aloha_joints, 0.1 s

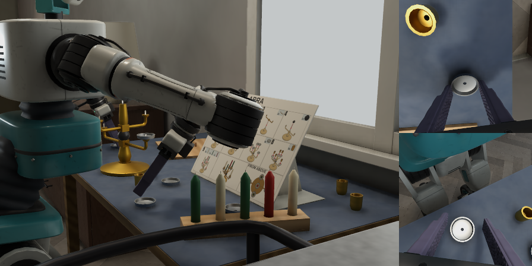R joints 58 58 -75 128 -77 78 -73, 228 -121 52, -42 40 -82, 68 73 1, 69. L joints 100 89 -119 100 -92 47 -3, 456 495 19, 40 -9 -91, 22 98 0, 52. Torso joints 256. Base. Camera -299 -1094 401, 57 80 -19, 81 -58 0
[1.739, 1.561, -2.077, 1.738, -1.609, 0.817, -0.048, 0.41, 1.008, 1.015, -1.305, 2.237, -1.350, 1.362, -1.269, 0.54, 0.256, 0.000, 0.000, 0.000]

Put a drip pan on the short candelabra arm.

[1.746, 1.569, -2.066, 1.746, -1.610, 0.839, -0.047, 0.33, 0.999, 1.017, -1.309, 2.236, -1.360, 1.356, -1.275, 0.54, 0.256, 0.000, 0.000, 0.000]
